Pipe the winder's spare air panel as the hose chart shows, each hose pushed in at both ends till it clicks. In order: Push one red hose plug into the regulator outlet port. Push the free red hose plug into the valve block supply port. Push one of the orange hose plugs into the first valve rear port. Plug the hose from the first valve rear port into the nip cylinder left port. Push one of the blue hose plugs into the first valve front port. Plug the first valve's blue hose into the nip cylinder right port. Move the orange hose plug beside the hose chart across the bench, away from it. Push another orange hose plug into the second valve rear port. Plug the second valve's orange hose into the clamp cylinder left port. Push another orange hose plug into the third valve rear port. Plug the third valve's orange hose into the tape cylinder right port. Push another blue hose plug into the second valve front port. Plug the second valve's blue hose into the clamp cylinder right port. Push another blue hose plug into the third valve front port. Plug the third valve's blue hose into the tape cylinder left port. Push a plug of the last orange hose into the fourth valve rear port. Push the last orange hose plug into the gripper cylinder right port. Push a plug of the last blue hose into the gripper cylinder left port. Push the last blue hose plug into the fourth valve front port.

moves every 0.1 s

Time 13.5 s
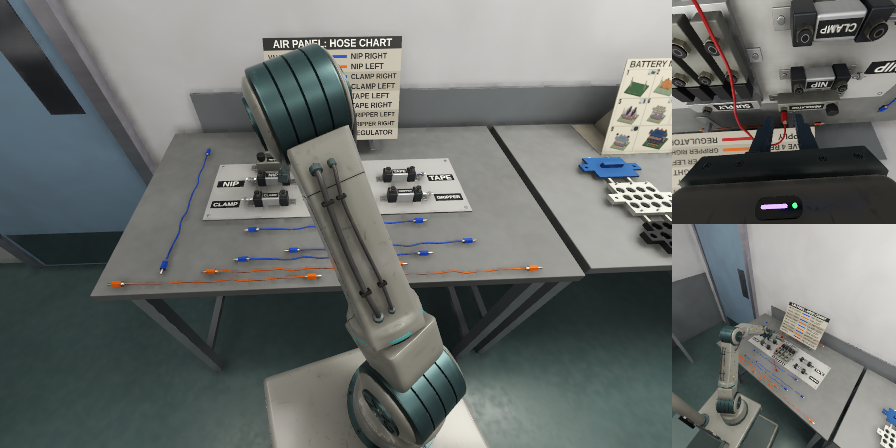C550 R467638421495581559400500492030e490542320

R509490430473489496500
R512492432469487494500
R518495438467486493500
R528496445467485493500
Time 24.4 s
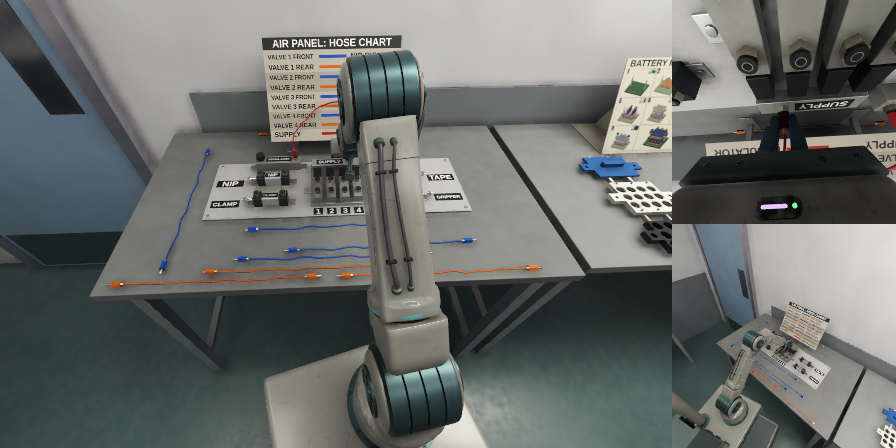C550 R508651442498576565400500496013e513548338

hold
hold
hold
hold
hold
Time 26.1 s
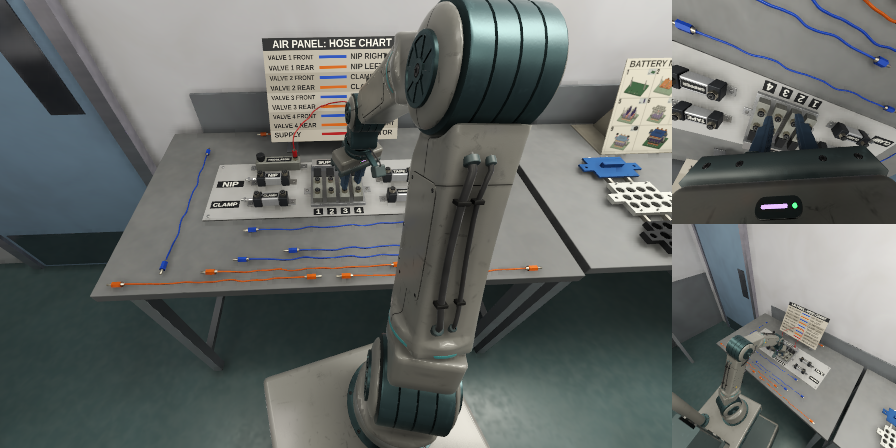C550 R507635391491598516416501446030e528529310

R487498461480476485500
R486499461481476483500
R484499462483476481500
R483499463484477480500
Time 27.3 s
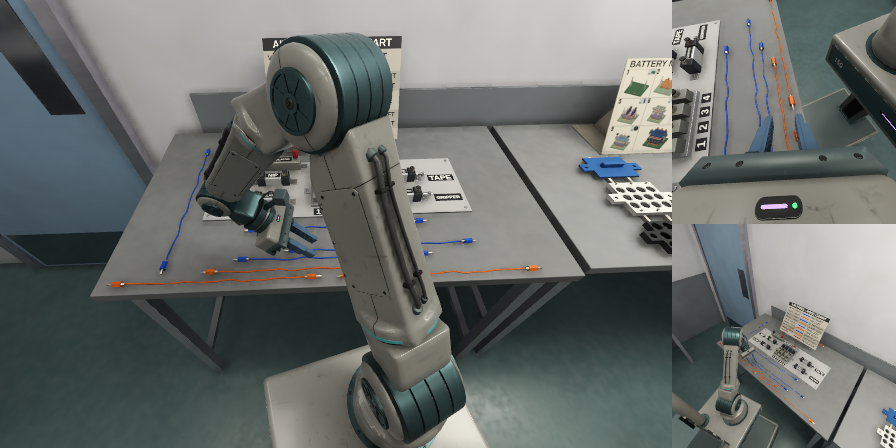C550 R486644344572569498497500400030e496538318

R494530489500493493500
R497526495500497497500
R499516498
hold
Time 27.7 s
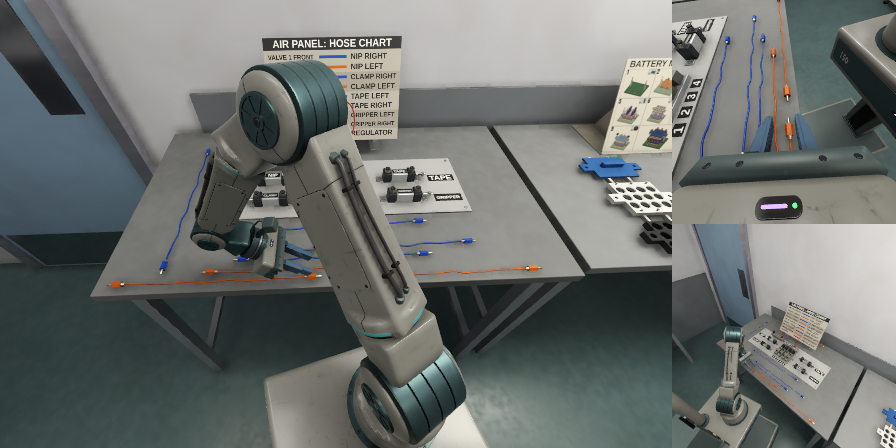C550 R484654341577564503504500400030e488545323

R500501500
hold
hold
hold
R501510497500500500493
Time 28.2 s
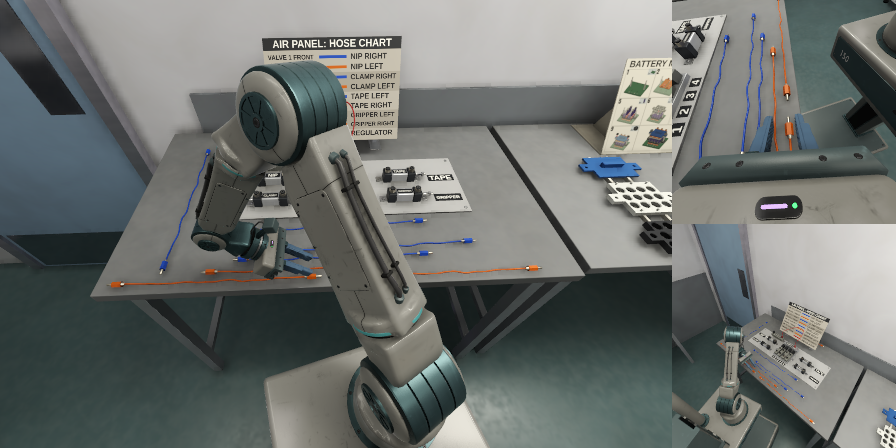C550 R484654341577564503504500400030e488546324

R502519495
R501523495500499500500
R500519498
R500514499
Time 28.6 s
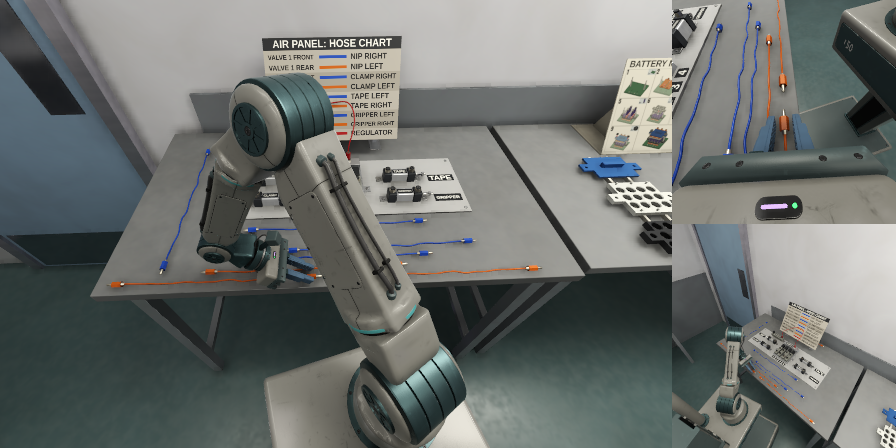C550 R484663340577564504505500400023e484550327

R500510500
R500506500
R501503500500500501477
hold
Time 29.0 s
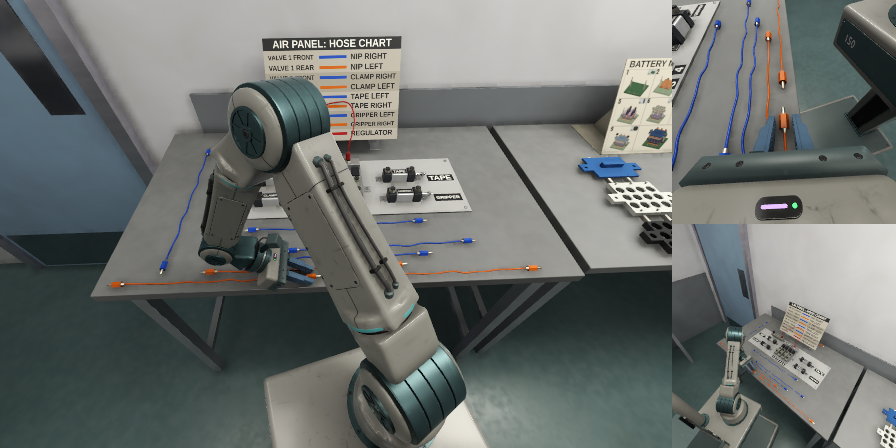C550 R484664340577564504505500400023e483551328

hold
R500503502500500500500
hold
hold
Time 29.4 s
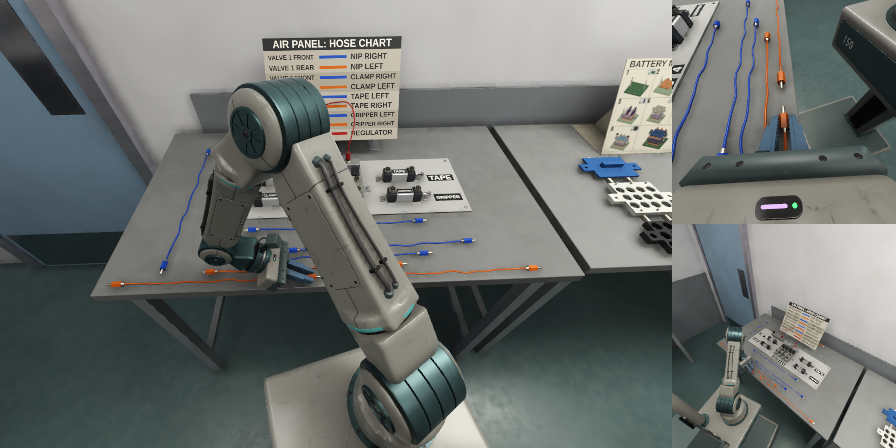C550 R484664339577563503504499400013e483552328

R500489503501501502500
R501475505501503505500
R502460507500510511500e538467483
R502455509500516516500e548464479
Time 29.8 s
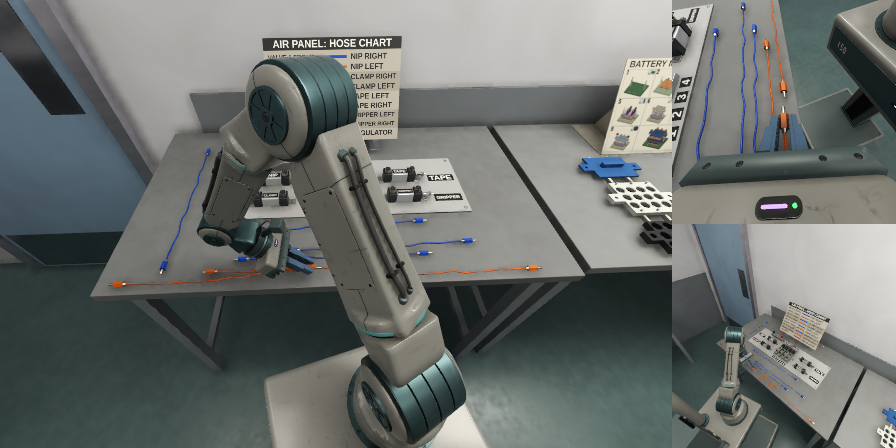C550 R485653342570571497496500400013e491544324

R501457516502521520500
R501462521504522522500
R501469526506523523500
R502476529508523522500
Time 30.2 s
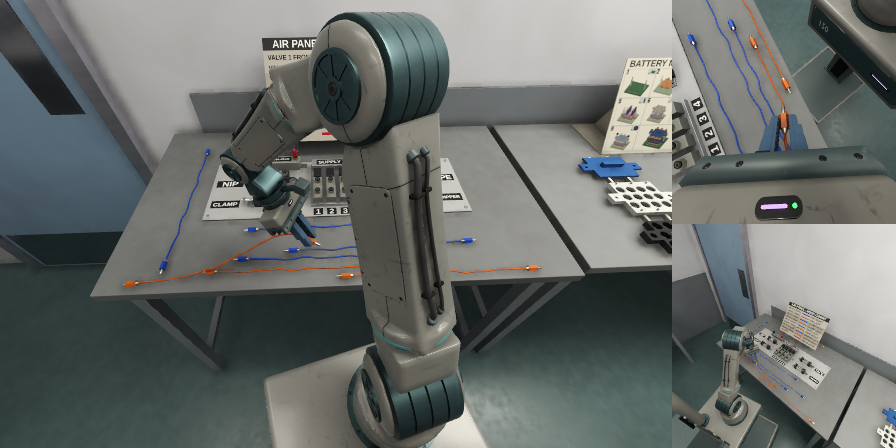C550 R485638350542590485465500406013e509532313

R501484531509522521500
R501489532511522520500
R501494533513522520500
R502497533515523519500
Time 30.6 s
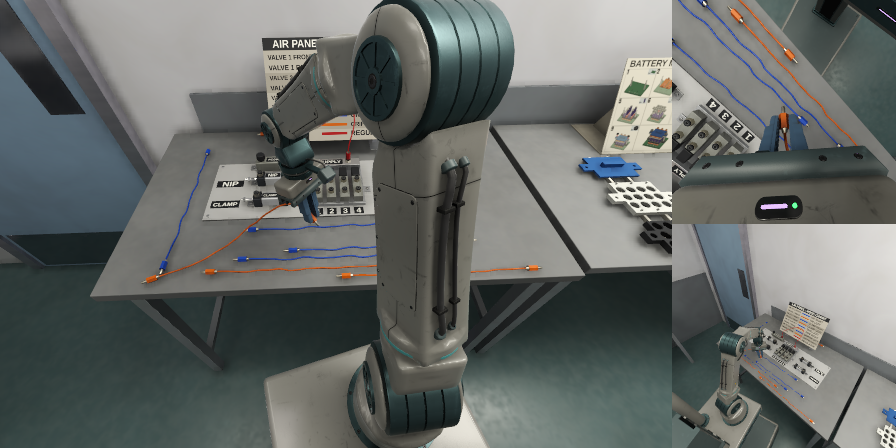C550 R485634364511599492437500422013e517528307

R502499533516522517500
R501499533517522516500
R500499533519522515500
R500499534520523513500
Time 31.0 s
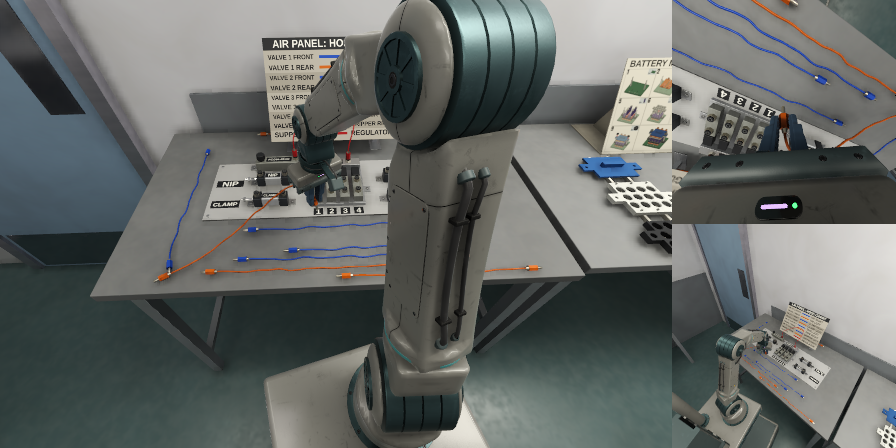C550 R485634377490598516416500446013e521526303

R500500534521522511500
R500500535521522509500
R499500531518518507500
R499500526515514505500
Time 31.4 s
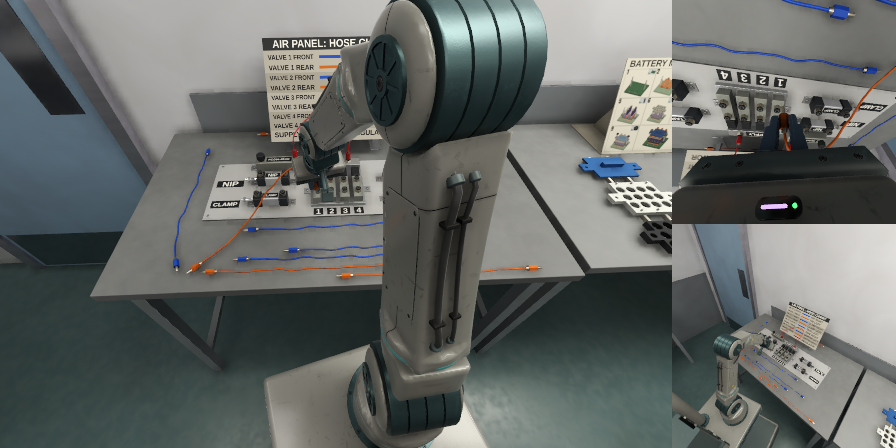C550 R486634391487589544404500472013e519526302

R499500524513512503500
R498500524512511502500
R497501528512511502500
R498502533512511501500
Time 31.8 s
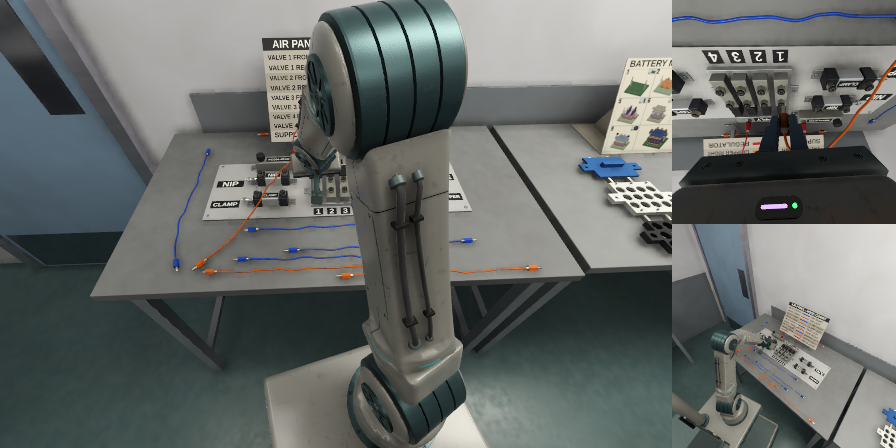C550 R485635402493580560401499488013e508528303

R498502535511510501500
R498506536
R499512533
R501518526
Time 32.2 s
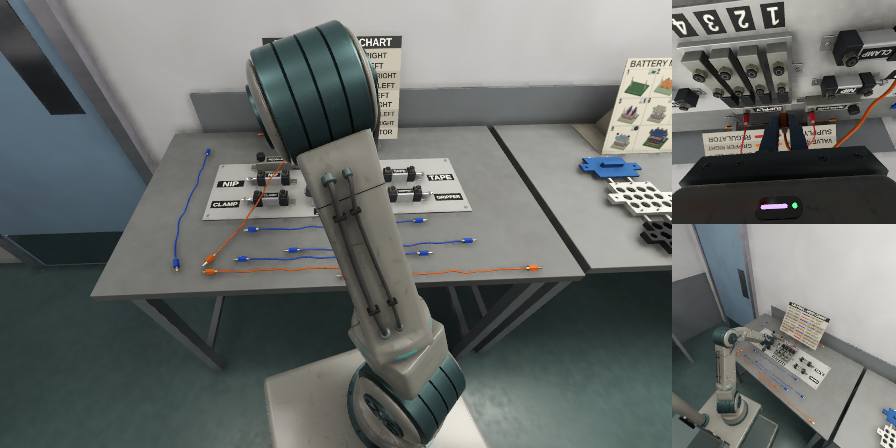C550 R484638415497575566400500496013e495535310

R499518515
R499511506
R500504502
hold
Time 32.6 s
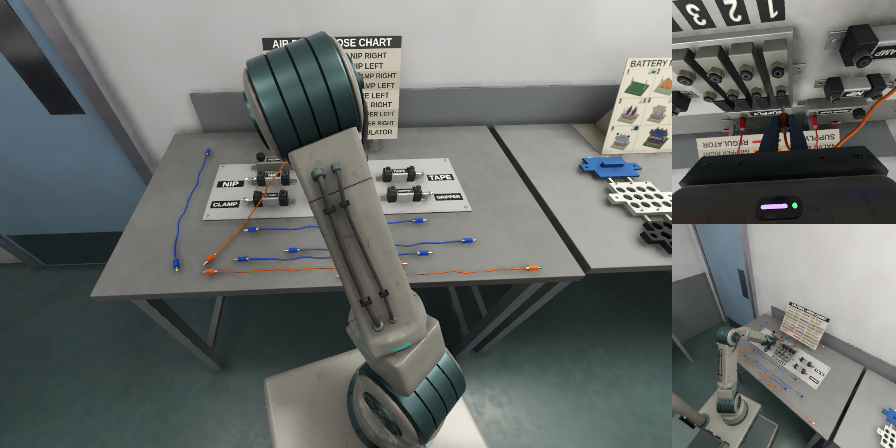C550 R484642418496575566400499495013e492538315

hold
R501506499
R502512499
R501514499
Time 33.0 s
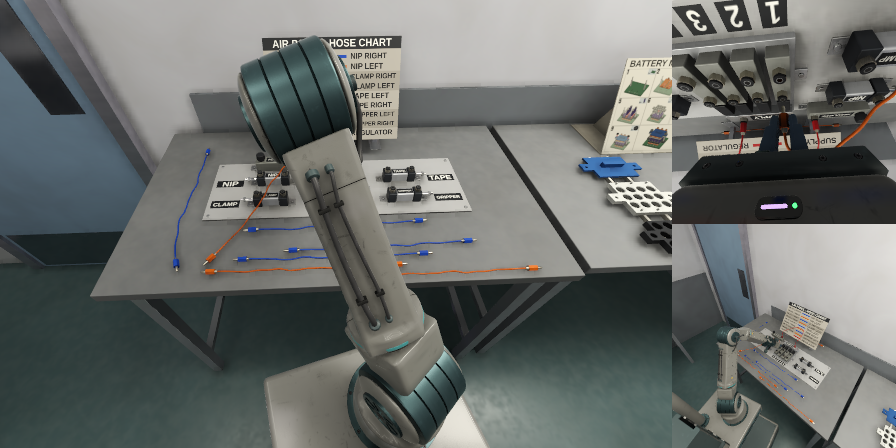C550 R485645418497575566400500495013e491539316

R500512500501500500500
R500510500
R499510500
R500510500
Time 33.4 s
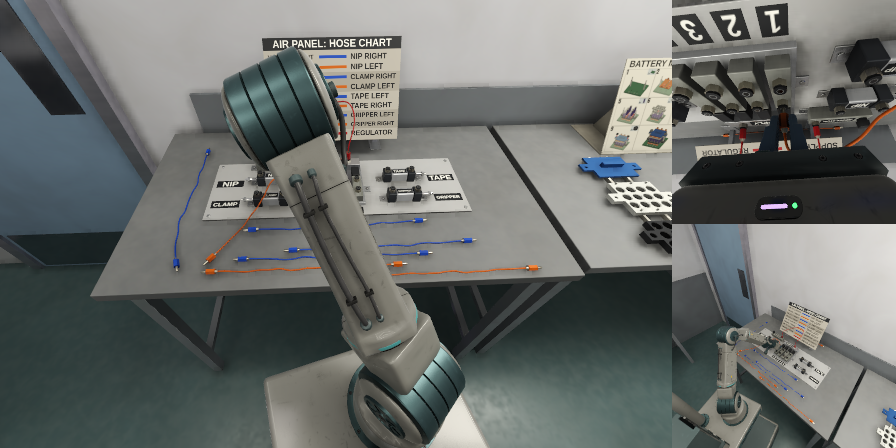C550 R485649418497574567400500496013e486542318

R500513500e489509504
R499515500
R499519500
R499518501498500499500
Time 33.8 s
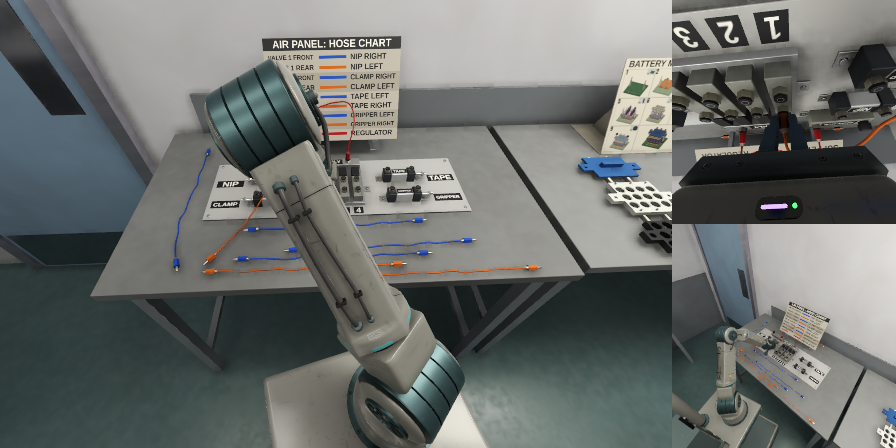C550 R485651419496573568400499496013e482545318

hold
hold
R499506500
R499500500
R499498500
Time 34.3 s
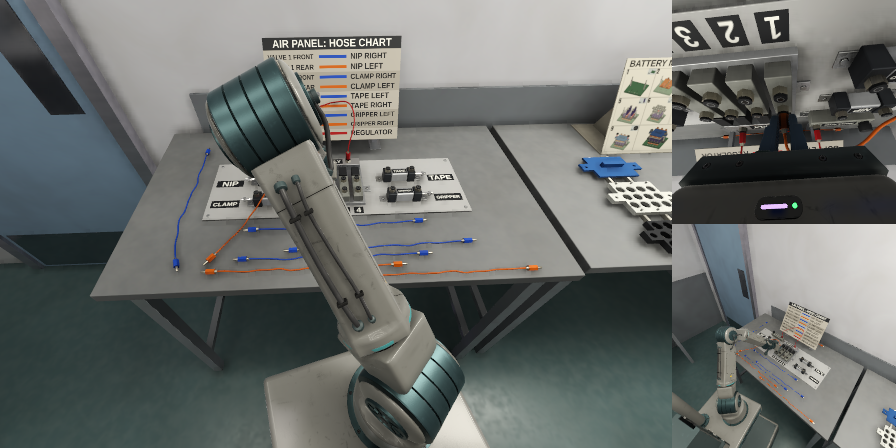C550 R485651418497574568400500496013e483544318

hold
hold
R500498500500500500511
hold
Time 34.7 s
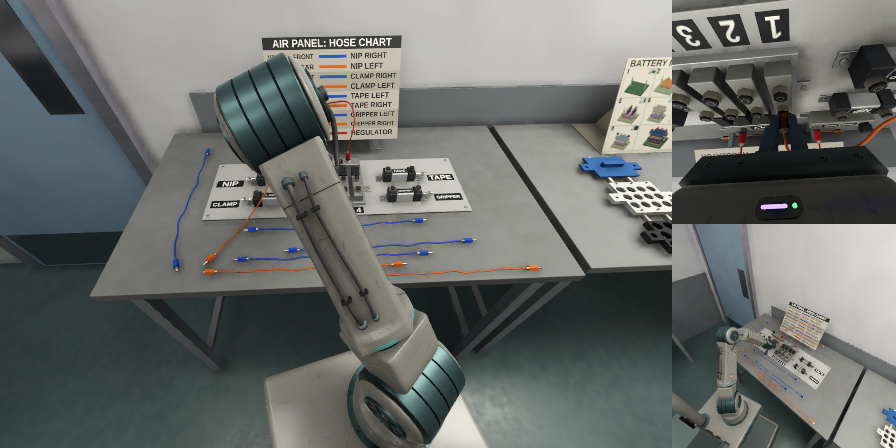C550 R485651418497575566400500496019e484544318

hold
hold
hold
hold
R500489490500500500506
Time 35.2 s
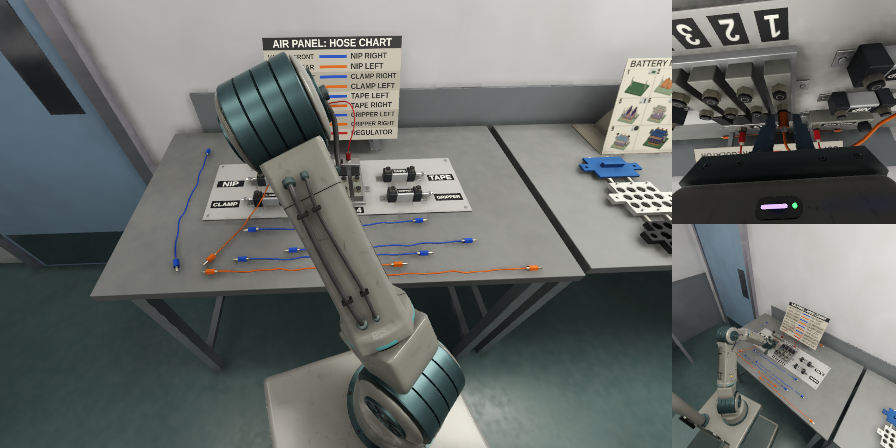C550 R485650418497575566400500496024e484543318

R500477478
R501468463
R501469454498501500500
R492478447489504500500
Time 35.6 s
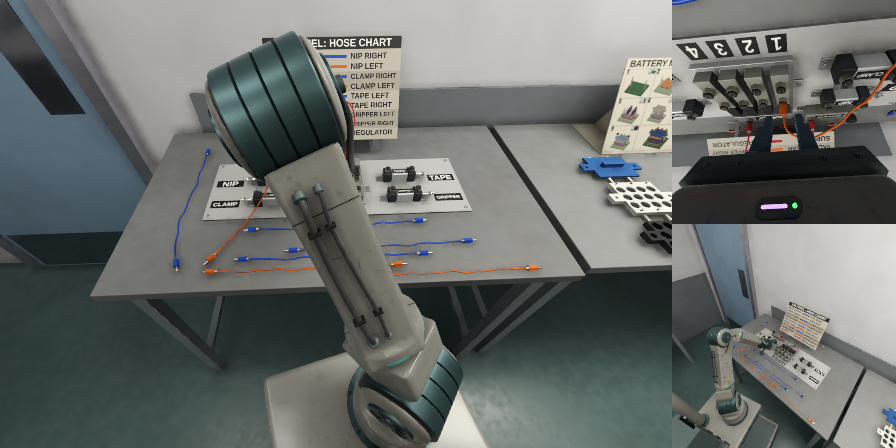C550 R485640405497575566400500496030e489534303

R481485444480508500500
R469490451474511501500
R457494457470512502500
R451498464467512503500
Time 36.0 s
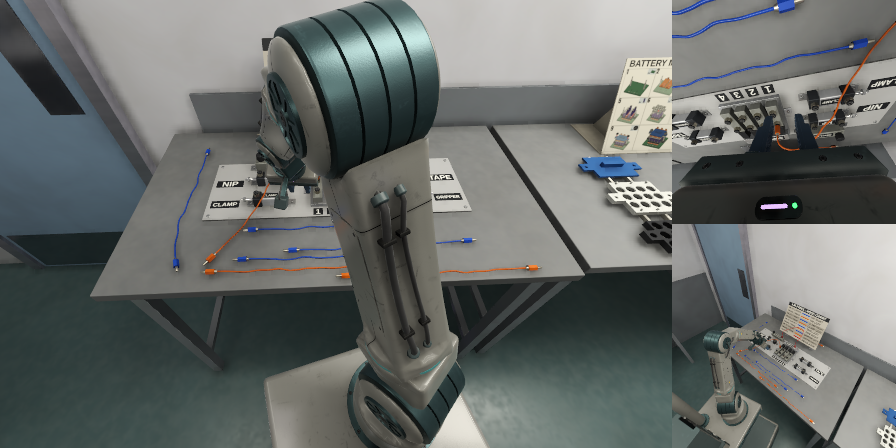C550 R474635385503592539400500509030e502528299

R451500469466512504500
R452501473467512506500
R452501475468512508500
R452502476468513509500
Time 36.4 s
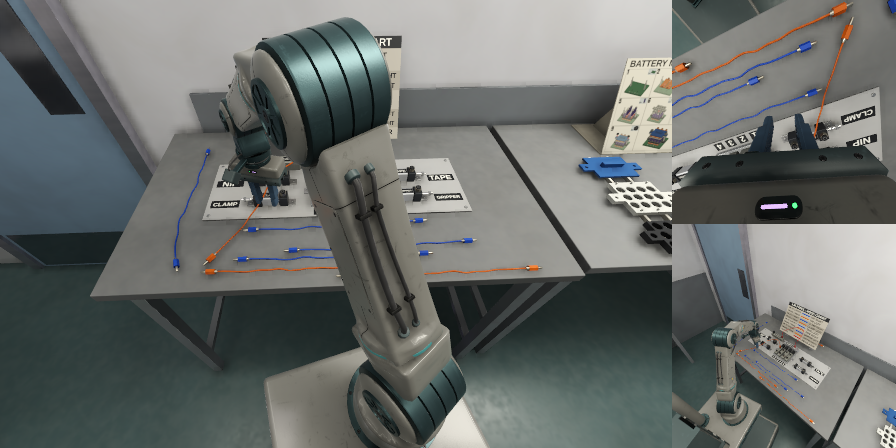C550 R454634373499600495403500525030e496534310

R452503477469513510500
R451507476469513512500
R450510475470512514500
R450517475472512514500
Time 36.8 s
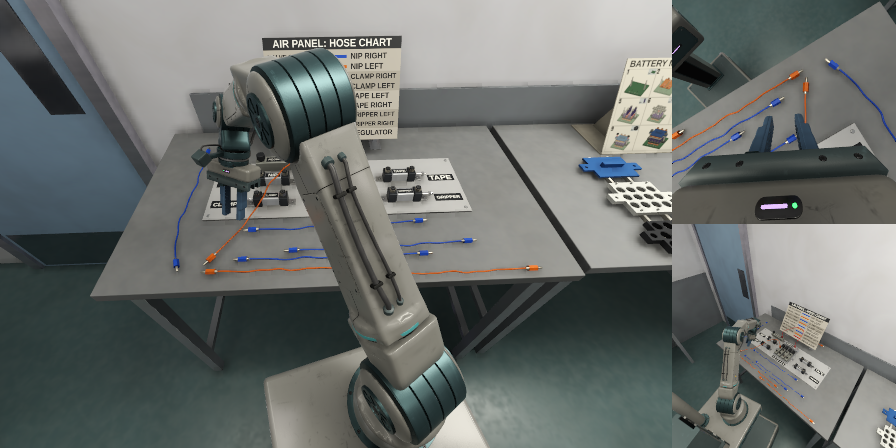C550 R435636363480587456409500541030e490545324

R450524476474511514500
R460530480479509512500
R472533487485507509500
R484531493492504505500
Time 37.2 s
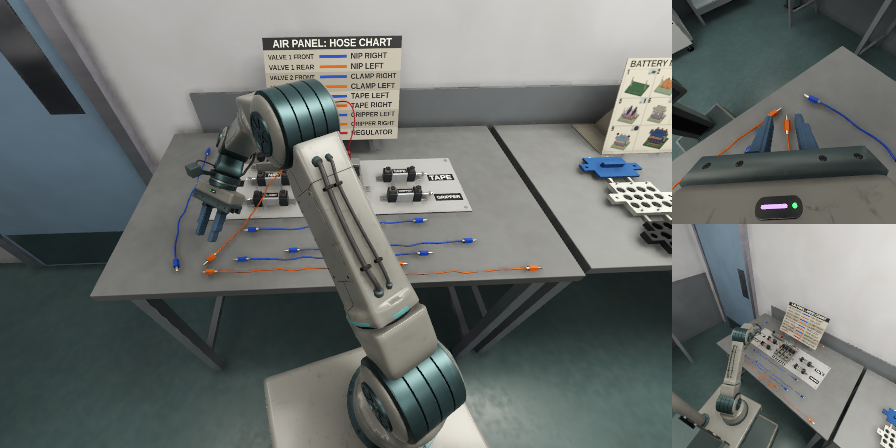C550 R419647355461567437415500552030e486557336

R492527496
R497517499
hold
hold
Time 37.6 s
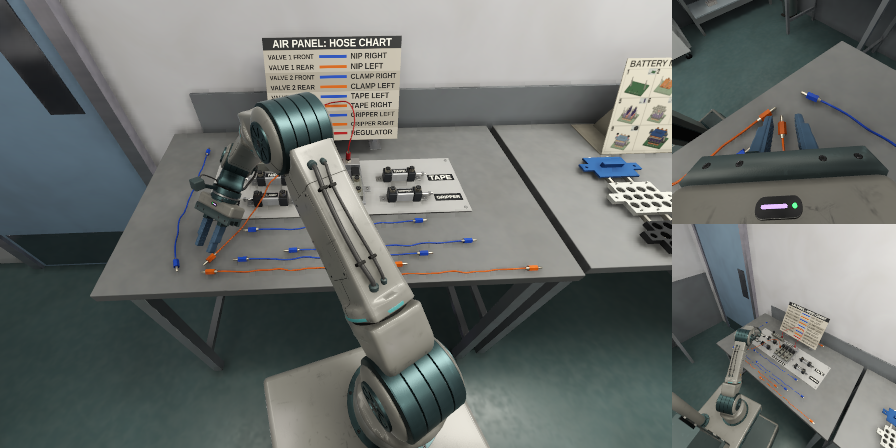C550 R416654354459564435415500553030e485562339

hold
R502508497500500500493
R503517494500499500500
R502521495
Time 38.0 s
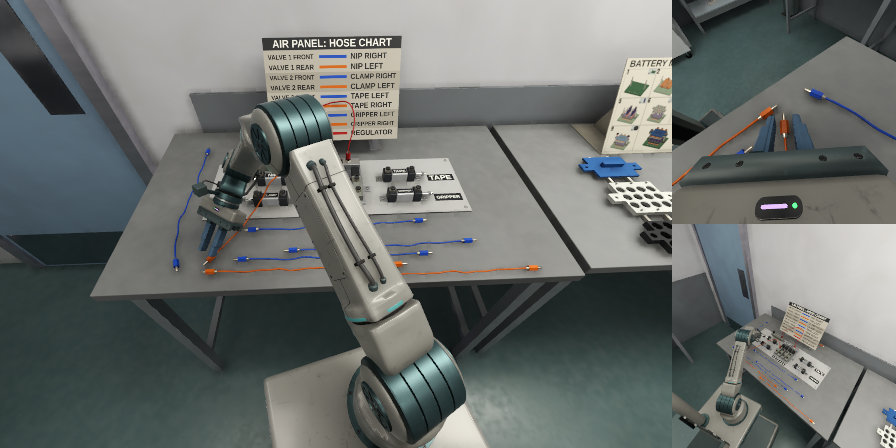C550 R417658353460564435415500553023e484563339

R500519498500499500500
R500515500
R500510500
R500505500
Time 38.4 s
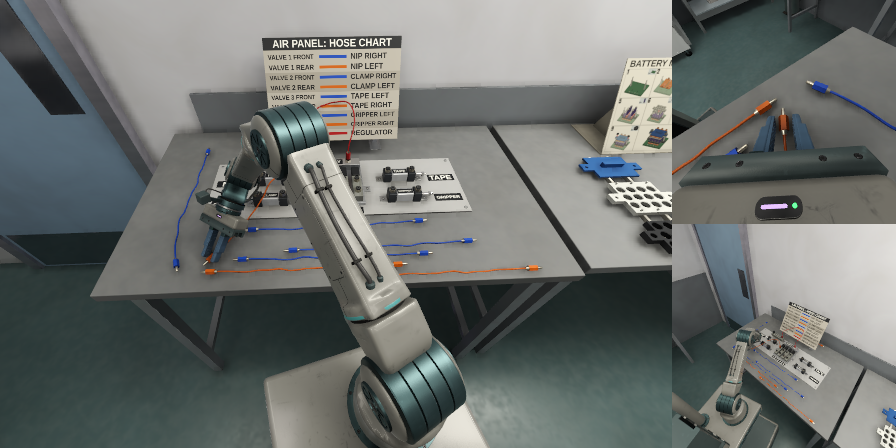C550 R417663353460564435415500552023e483567341

R500504500500500500477
hold
hold
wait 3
R504490502501500498500
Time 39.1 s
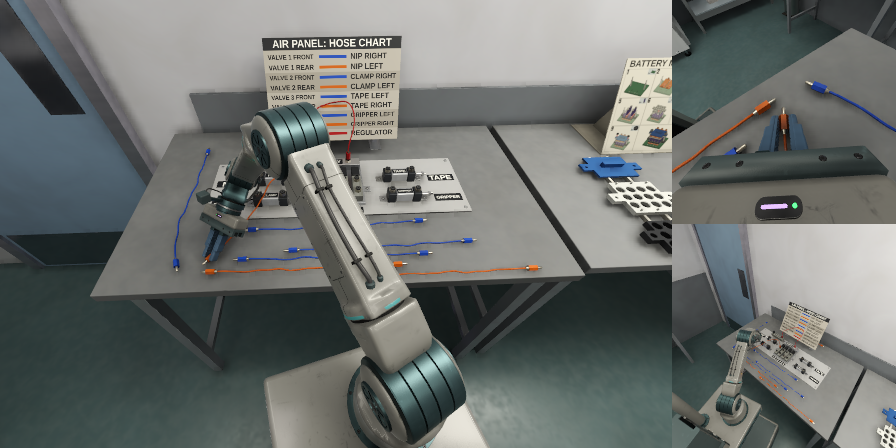C550 R417663353459564435415499552013e483567342

R507475506503499497500
R509456511509496495500
R511448515514494492500
R513443520520491489500
